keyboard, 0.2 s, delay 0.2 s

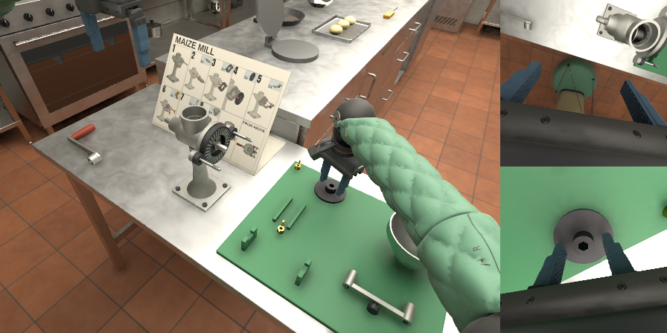R 244 577 555, 0 100 0, -57 0 82, 50. L -234 242 562, 0 100 0, 87 0 -49, 110. Base. Camera 620, 3 69 73, 100 -4 0

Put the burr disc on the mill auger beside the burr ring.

-
